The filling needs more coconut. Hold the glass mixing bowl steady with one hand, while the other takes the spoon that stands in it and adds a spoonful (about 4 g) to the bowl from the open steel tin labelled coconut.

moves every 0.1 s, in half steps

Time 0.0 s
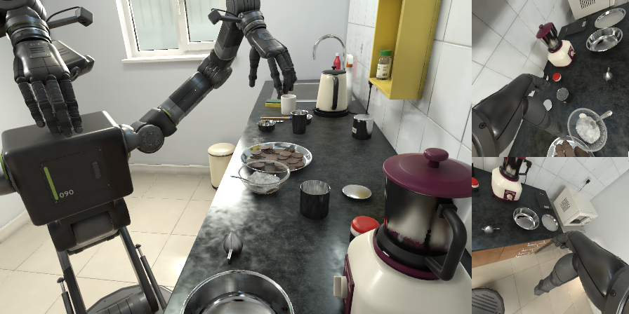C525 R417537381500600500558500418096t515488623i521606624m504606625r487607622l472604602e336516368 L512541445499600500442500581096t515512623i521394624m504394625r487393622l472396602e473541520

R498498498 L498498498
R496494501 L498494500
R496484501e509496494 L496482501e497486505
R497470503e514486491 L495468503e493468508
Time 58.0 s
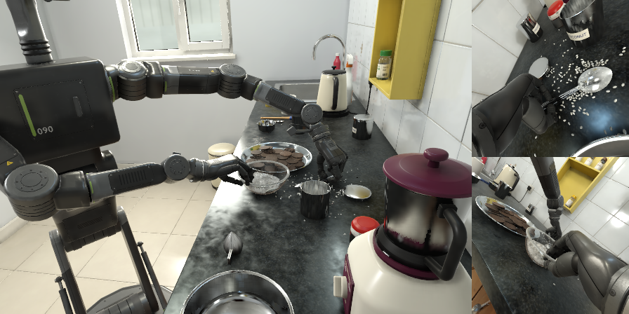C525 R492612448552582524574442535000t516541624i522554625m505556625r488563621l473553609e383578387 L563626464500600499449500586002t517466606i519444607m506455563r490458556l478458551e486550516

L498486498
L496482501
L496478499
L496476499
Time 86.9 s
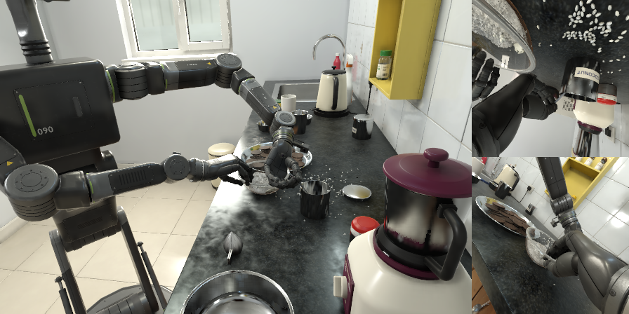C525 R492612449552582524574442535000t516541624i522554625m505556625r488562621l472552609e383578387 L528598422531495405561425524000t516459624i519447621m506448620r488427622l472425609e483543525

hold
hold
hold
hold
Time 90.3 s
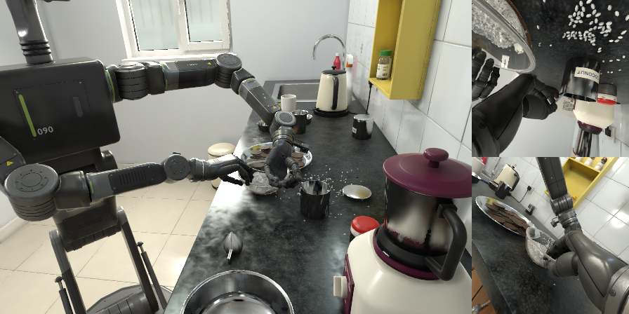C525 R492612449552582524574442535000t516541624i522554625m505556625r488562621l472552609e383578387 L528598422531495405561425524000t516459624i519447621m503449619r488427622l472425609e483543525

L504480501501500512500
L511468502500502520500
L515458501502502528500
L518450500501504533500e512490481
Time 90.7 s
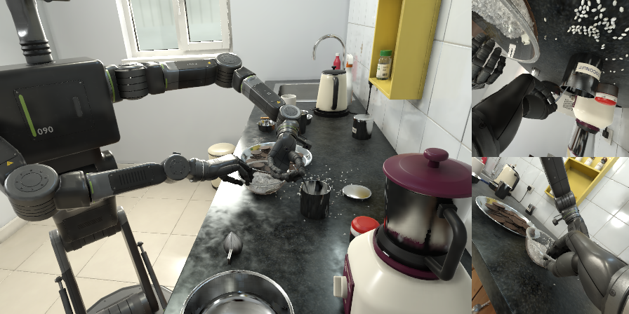C525 R492612449552582524574442535000t516541624i522554625m505556625r488562621l472552609e383578387 L531593422531500405571434523000t516459624i519446621m503450619r488427622l472425609e483542524

L518450500501504533500e513490477
L516448499500502529500e510490481
L512448497499498523500e508492490
L507440496499492515500
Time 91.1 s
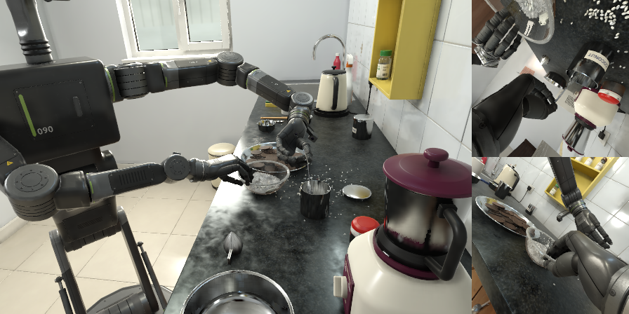C525 R492612448552582524574442535000t516541624i522554625m505556625r488562621l472552609e383578387 L535583422529506404584450522000t516459624i519446621m503450618r488427622l472425609e485540520

L501442496499486506500
L495446495498478502500
L492454493500472500500
L492460492500468500500
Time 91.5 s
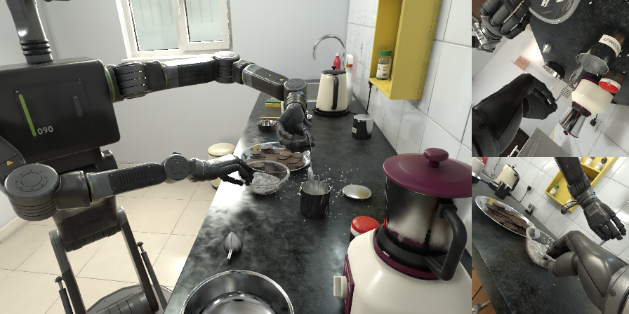C525 R493612448552582524574442535000t516541624i522554625m505556625r488562621l472552609e383578387 L535573421543507410581453535000t516459624i519446621m503450618r488427622l472425609e482540527

L492464490500464498500
L491466488502460498500
L491466488502460498500
L494470489502466498500
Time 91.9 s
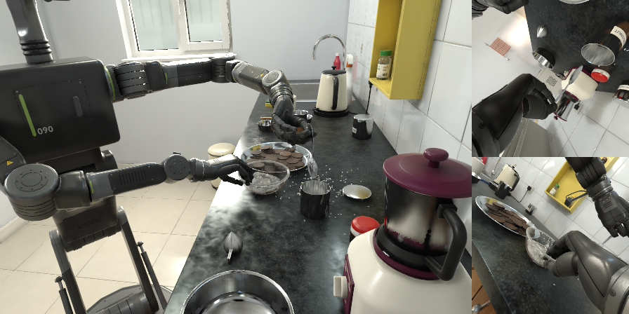C525 R492612449552582524574442535000t516541624i522554625m505556625r488562621l472552609e383578387 L535566419566507425568452555000t517459624i519446621m503450618r488427622l472425609e478541532

L494476491500472498500
L496482493500474498500
L496486491502474500500
L495490489502474500500
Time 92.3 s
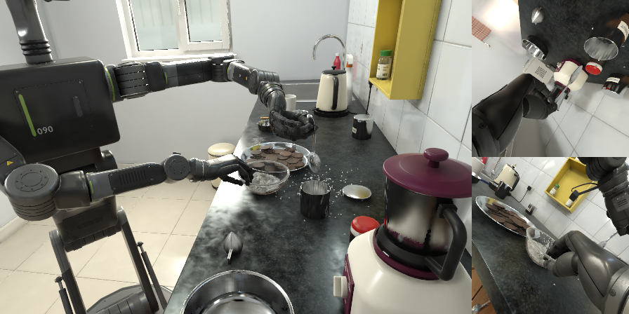C525 R492612449552582524574442535000t516541624i522554625m505556625r488562621l472552609e383578387 L536562418579507439556450567000t517459624i519446621m503450618r488427622l472425609e478540532

L495490489502474500500
L496494491502472500500
L499492488502466498500
L501492487500464498500
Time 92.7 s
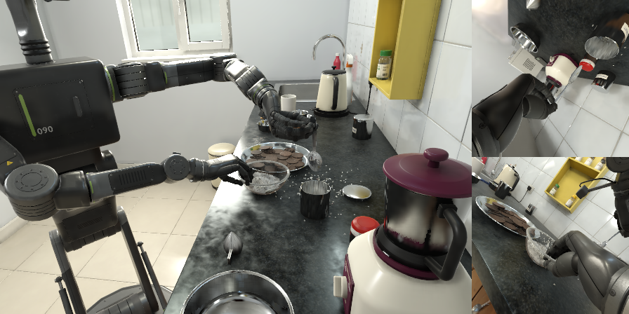C525 R492612449552582524574442535000t516541624i522554625m505556625r488562621l472552609e383578387 L536561417590507457540449576000t517459624i519446621m503450618r488427622l472425609e481539528

L501490485500462498500
L503492487502460498500
L503492485502458498500
L505496487500458498500
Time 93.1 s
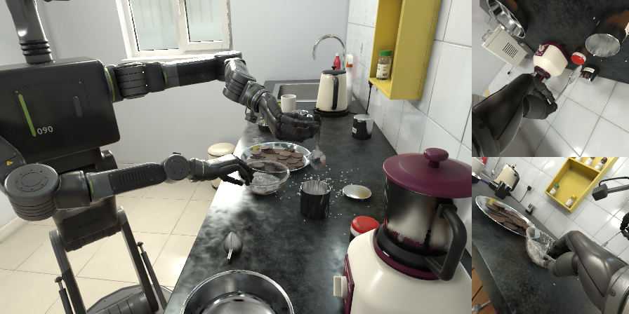C525 R492612449552582524574442535000t516541624i522554625m505556625r488562621l472552609e383578387 L537560415598506480520448583000t517459624i519446621m503450618r488427622l472425609e486538518

L505500487500460500500
L508504488502460500500
L508506488502460500500
L508508488502460500500
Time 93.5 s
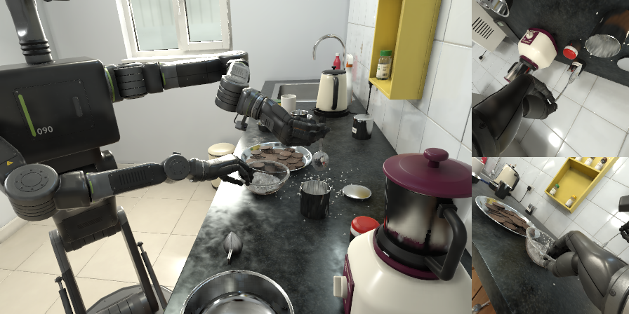C525 R492612448552582524574442535000t516541624i522554625m505556625r488562621l472552609e383578387 L539561414599505509495447585000t517459624i519446621m503450618r488427622l472425609e491537503

L508510488502460500500e510490422
L510514490502460500500e508494423
L510516492500460500500
L511522495500460500500
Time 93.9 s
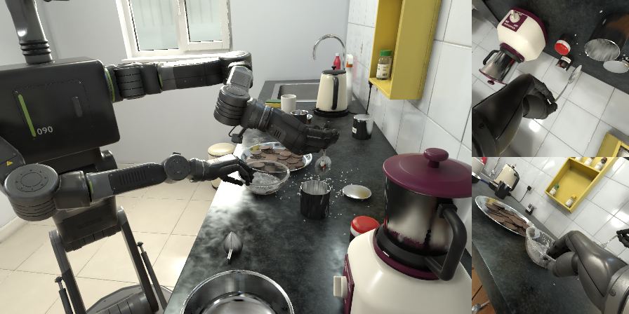C525 R493612448552582524574442535000t516541624i522554625m505556625r488562621l472552609e383578387 L542565412591505541468447578000t517459624i519446621m503450618r488427622l472425609e492536487

L511524495500462500500e497506431
L509520496500468500500e495500440
L504514499500476500500
L500506500500484500500
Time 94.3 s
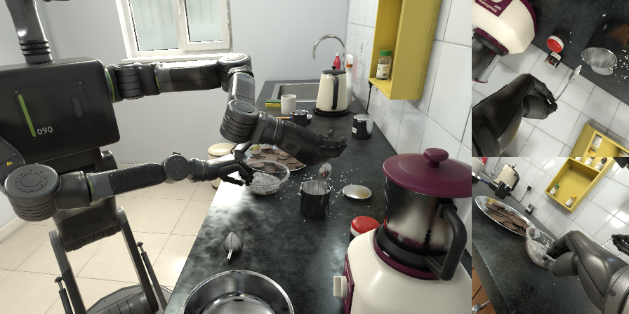C525 R493612448552582524574442535000t516541624i522554625m505556625r488562621l472552609e383578387 L544569412579505561451446568000t517459624i519446621m503450618r488427622l472425609e492537474

hold
L498498500
hold
hold
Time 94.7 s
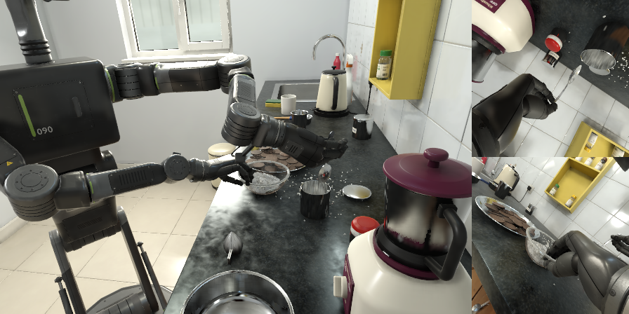C525 R493612448552582524574442535000t516541624i522554625m505556625r488562621l472552609e383578387 L544570413577505564449446567000t517459624i519446621m503450618r488427622l472425609e491537472

L492502502504508501500
L488508501509516502500
L484518501511522504500
L482526502513524505500
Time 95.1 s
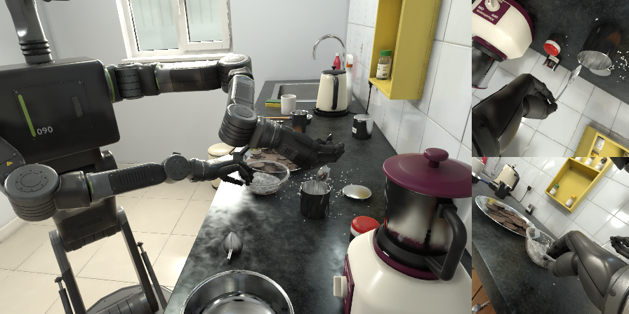C525 R492612448552582524574442535000t516541624i522554625m505556625r488562621l472552609e383578387 L543572412583504556456442569000t517459624i519446621m503450618r488427622l472425609e492538476

L486536501511520504500
L492542500507512503500
L495548497505506503500
L497548497
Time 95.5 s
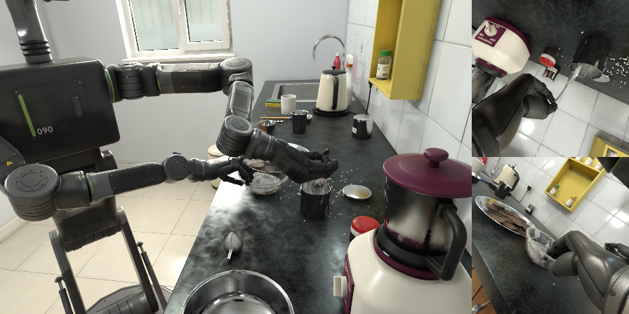C525 R492612448552582524574442535000t516541624i522554625m505556625r488562621l472552609e383578387 L542581412588503547465437569000t517459624i519446621m503450618r488427622l472425609e492541478

L498546498502504502500e499514494
L498542498502504502500e499512494
L498534500e499510496
L496528501502502502500
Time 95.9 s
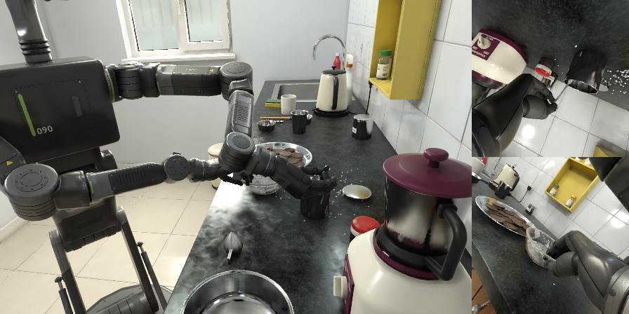C525 R492612448552582524574442535000t516541624i522554625m505556625r488562621l472552609e383578387 L542591411589503546467435569000t517459624i519446621m503450618r488427622l472425609e492544476

L497520497509500502500
L499518494517496504500
L500514492524494505500
L500512492528494504500
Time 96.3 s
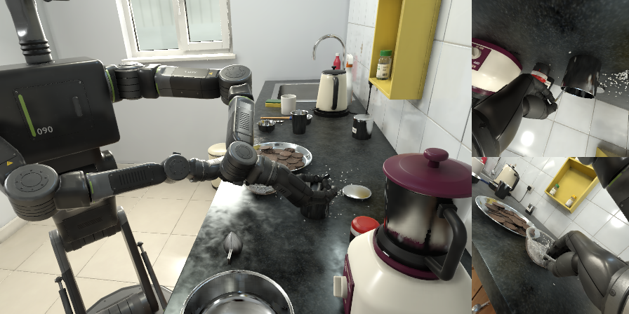C525 R493612448552582524574442535000t516541624i522554625m505556625r488562621l472552609e383578387 L542595410588500548468427560000t517459624i519446621m503450618r488427622l472425609e491545471

Rt505524489m500496498r499497499 L499510494526496505500
L498510498524500507500
L496508501522500507500
L496508501522500507500
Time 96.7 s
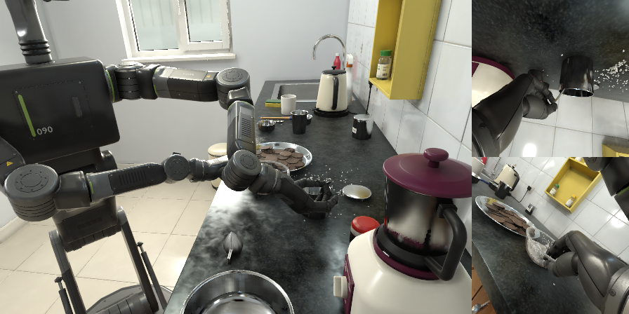C525 R492612448552582524574442535000t516541624i522554625m505556625r488562621l472552609e383578387 L543598410587495548470416546000t517459624i519446621m503450618r488427622l472425609e490547465

L496506499520500506500
L498504500519500504500
L498502500515500503500
L498498498509500502500
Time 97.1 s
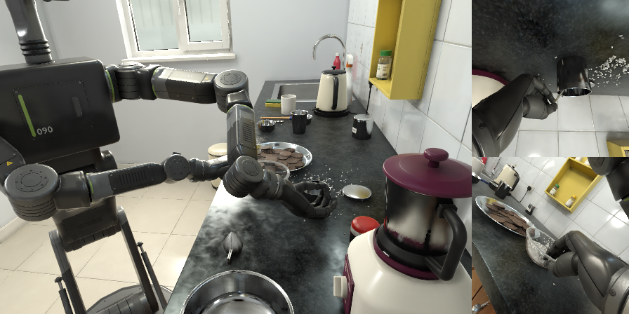C525 R492612448552582524574442535000t516541624i522554625m505556625r487562621l472552609e383578387 L542599409588492547473410534000t517459624i519446621m503450618r488427622l472425609e488547461

L498496500504500501500
hold
hold
hold
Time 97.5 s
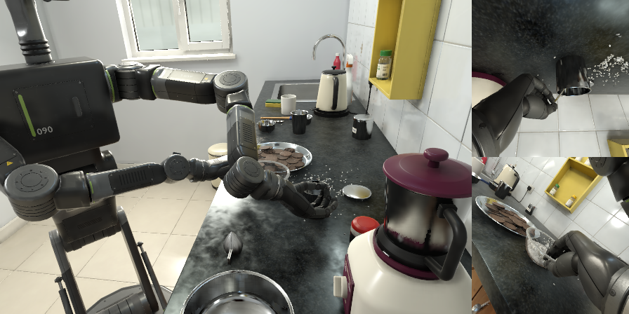C525 R492612448552582524574442535000t516541624i522554625m505556625r487562621l472552609e383578387 L543599409588492547474409532000t517459624i519446621m503450618r488427622l472425609e488547461

hold
hold
hold
hold
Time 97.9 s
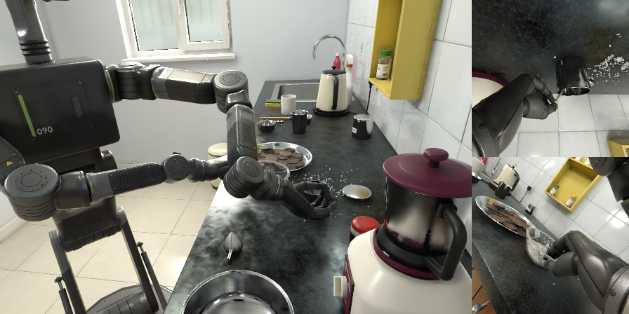C525 R492612448552582524574442535000t516541624i522554625m505556625r487562621l472552609e383578387 L543599409588492547474409532000t517459624i519446621m503450618r488427622l472425609e488547461

hold
hold
L496498501502500502500
L498498498504500501500
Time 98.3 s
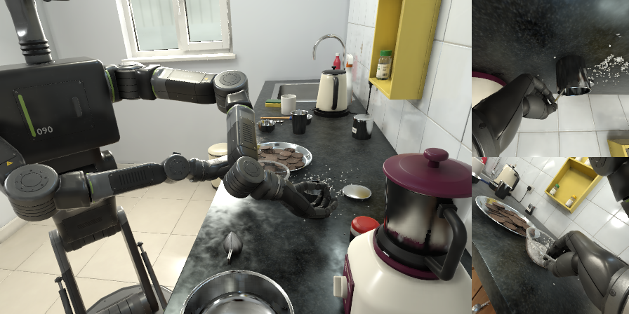C525 R492612448552582524574442535000t516541624i522554625m505556625r487562621l472552609e383578387 L543599409588492547474409532000t517459624i519446621m503450618r488427622l472425609e488547461

L498496498509498502500
L499496496511498504500
L499494494513500503500
L500494492515500505500
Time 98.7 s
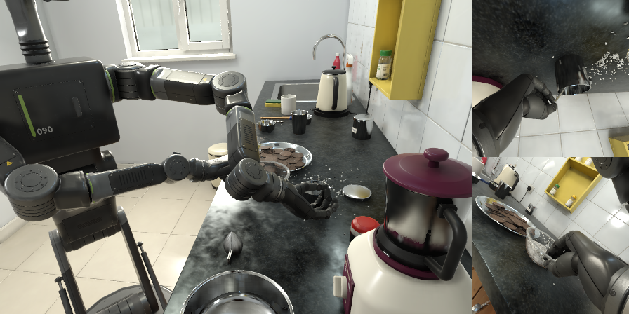C525 R492612448552582524574442535000t516541624i522554625m505556625r487562621l472552609e383578387 L543599409588490547476406525000t517459624i519446621m503450618r488427622l472425609e487548458

L502494489519500504500
Rt504524490r501496498 L501494487522500505500
L499496486522500507500
L501496485524500509500
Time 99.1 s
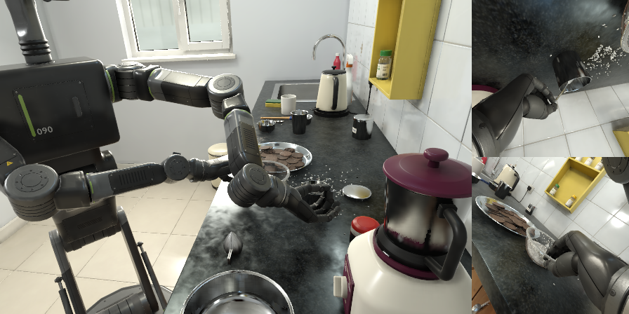C525 R492612448552582524574442535000t516541624i522554625m505556625r488562621l472552609e383578387 L544599406588487546481402510000t517459624i519446621m503450618r488427622l472425609e485548452

L501498485527502510500
Rt505524489r500497499 L501500485529502512500
L501500485527502510500
L499498488524502509500
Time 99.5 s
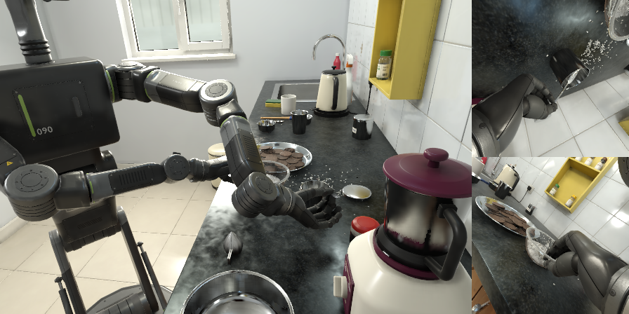C525 R492612448552582524574442535000t516541624i522554625m505556625r488562621l472552609e383578387 L545599403589486542488401493000t517459624i519446621m503450618r488427622l472425609e480551444

L500494490522502507500
L500492490521500504500
L500488490519498502500
L500484490517500502500
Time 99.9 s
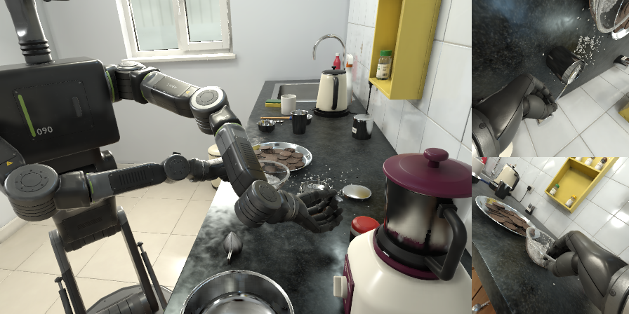C525 R492612448552582524574442535000t516541624i522554625m505556625r488562621l472552609e383578387 L545598400590483540492403476000t517459624i519446621m503450618r488427622l472425609e475553437

L500480492515500501500
L500478492513500501500
L499482494510500500500
L497486497506500501500
